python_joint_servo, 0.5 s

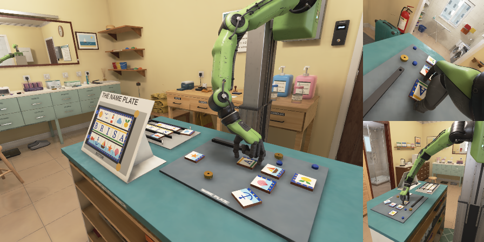R joints -54 55 55 37 56, 76 -582 31, 0 3 -100, 100 0 0, 42, tips 15 8 125, 15 86 125, 7 44 74, -10 40 66. Torso joints 931. Base. Camera 289 -1164 367, -63 71 -32, 76 65 -3
arm.servo_j([-0.938, 0.962, 0.955, 0.645, 0.976])
arm.gripper.move(0.042)
arm.move_thumb(0.015, 0.008, 0.125)
arm.move_index(0.015, 0.086, 0.125)
arm.move_middle(0.007, 0.044, 0.074)
arm.move_ring(-0.010, 0.040, 0.066)
torso.move(0.931)
base.move(0.000, 0.000, 0.000)

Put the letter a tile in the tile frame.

arm.servo_j([-0.914, 0.937, 0.954, 0.601, 0.925])
arm.move_thumb(0.016, 0.007, 0.124)
arm.move_index(0.015, 0.086, 0.126)
arm.move_ring(-0.010, 0.041, 0.065)
